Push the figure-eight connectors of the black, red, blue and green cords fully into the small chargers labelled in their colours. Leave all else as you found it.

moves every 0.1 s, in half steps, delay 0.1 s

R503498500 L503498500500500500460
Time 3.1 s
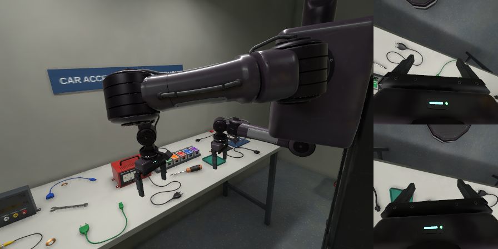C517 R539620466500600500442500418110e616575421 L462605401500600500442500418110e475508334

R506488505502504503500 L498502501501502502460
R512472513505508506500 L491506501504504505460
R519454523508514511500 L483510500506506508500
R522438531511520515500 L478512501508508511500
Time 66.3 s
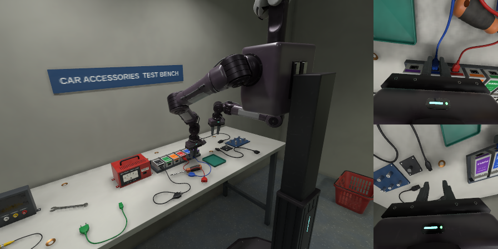C517 R546613562492597523406500467034e628572507 L504642529493599511420500440018e489534461

L493498507
L489498513
L489500515
L487498517501498502500
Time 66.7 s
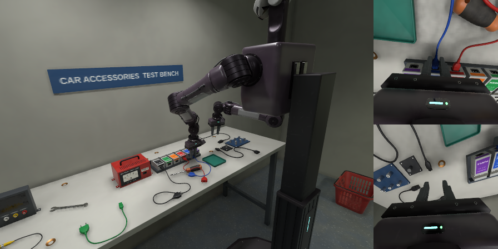C517 R546613562492597523406500467034e628572507 L503642530493599510419500441018e489534462

L485498521
L482498523
L482498523
L484496522
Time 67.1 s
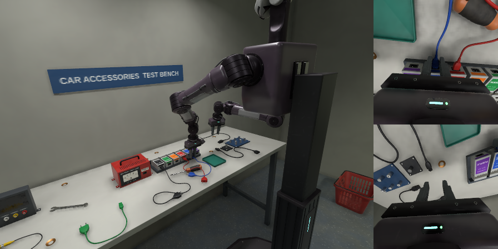C517 R547613562492597523406500467034e628572508 L503642530494599509419500441019e491534463

hold
hold
L484496522
L482496523
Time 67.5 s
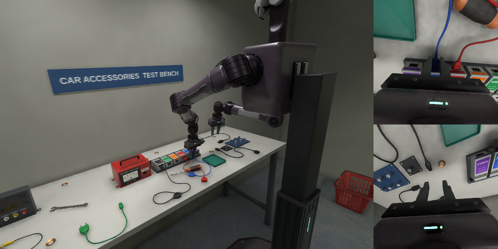C517 R547613562492597523406500467034e628572508 L502642531494599508419500441019e491534464

L481496526
L480496527
hold
hold
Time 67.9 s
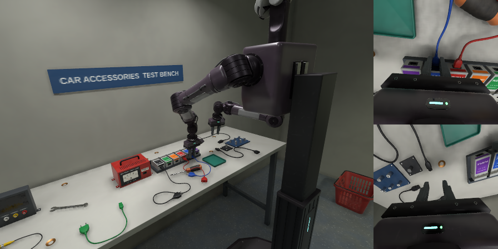C517 R546613562492597523406500467034e628572508 L501642532494599508420500441018e492534465

hold
L491496511
L498496504
L502496496
L505496494
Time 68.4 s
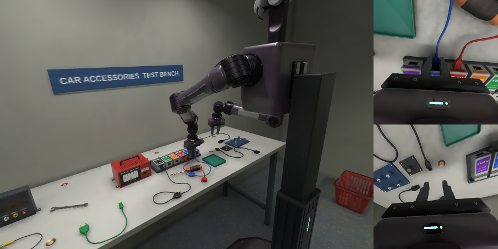C517 R546614563492597522406500467034e628572508 L501642532493599510420500440018e490534463

L507496493
hold
L504496495
L503496498
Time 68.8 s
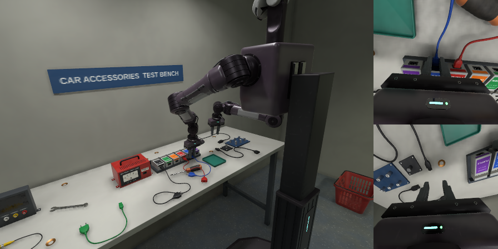C517 R546614562492597522406500467034e628572507 L501642532492599511420500440018e490534462

hold
hold
hold
L502498499
hold
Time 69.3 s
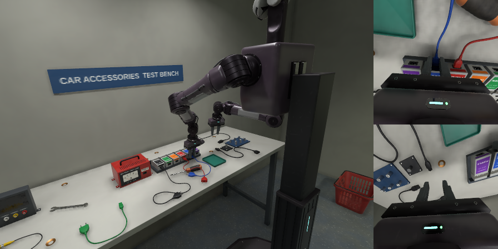C517 R546614562492597522406500467034e628572507 L501642532492599511420500440018e490534462

hold
hold
L502498499500500500516
hold
hold
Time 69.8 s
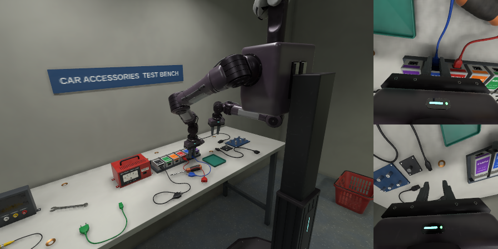C517 R546614562492597522406500467034e628572507 L501642532492599511420500440018e490534462

hold
hold
hold
L502498496
hold
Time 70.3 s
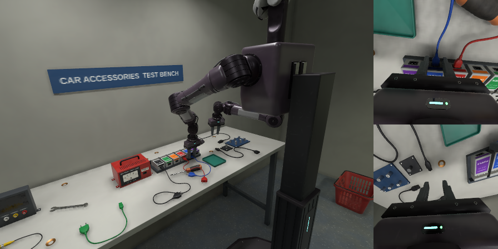C517 R546614562492597522406500467034e628572507 L501642532492599511420500440034e490534462

hold
L504474495500500500512
L506450488
L500432480501500502500
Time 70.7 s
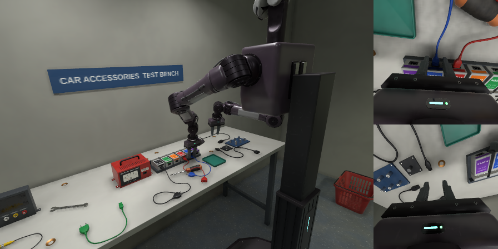C517 R546614562492597522406500467034e628572507 L502638531492599511420501440034e487532460

L491428467501500502500
L467452447504502502500e459470443
L447484427505502504500e459474426
L436498418505502504500
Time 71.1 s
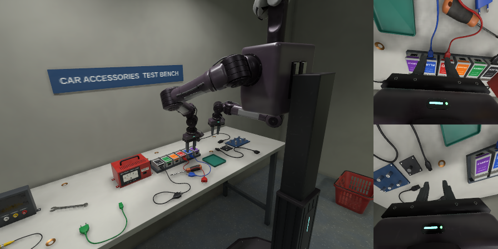C517 R546614562492597522406500467034e628572507 L497627522491599513419500441046e478525447

L436500418505502504500
L436500418505502504500
L439498418505502504500
L439500418505502504500
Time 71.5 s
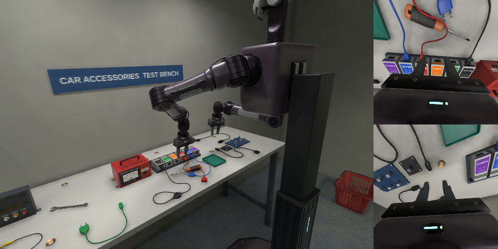C517 R546614562492597522406500467034e628572507 L482627504488598517419500442046e473521426

L440500420506502505500e497472421
L439498418506502505500e502470424
L437498420505502504500e507474428
L437500420505502504500e511474433
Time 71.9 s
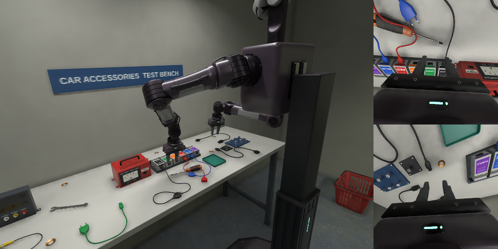C517 R546614562492597522406500467034e628572507 L468627486485596522418500443046e474514408

L438498421506502505500
L440498420506502505500
L439498418505502504500
L439498418505502504500
